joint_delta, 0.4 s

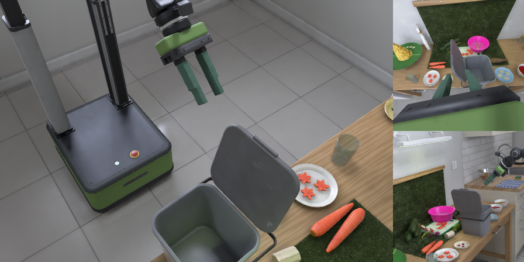R joints -1 71 2 -44 -10, 825 16 1183, 72 3 -69, 14 -99 10, 40. Torso joints 861. Camera 1270 -341 1727, -53 38 -76, 59 81 0

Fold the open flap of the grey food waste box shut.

R500500500499500500 T452
